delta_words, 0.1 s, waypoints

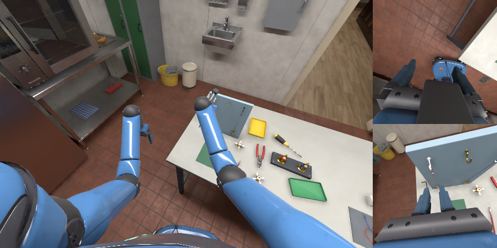R 135 628 615, 29 75 60, 89 1 -45, 24. L -249 734 482, 0 100 0, 99 0 -15, 94. Base. Camera 895, 0 78 63, 100 0 0

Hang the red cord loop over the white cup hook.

R left 15 up 23 near 27 tipaway 5 tipright 3 L right 0 B500500500
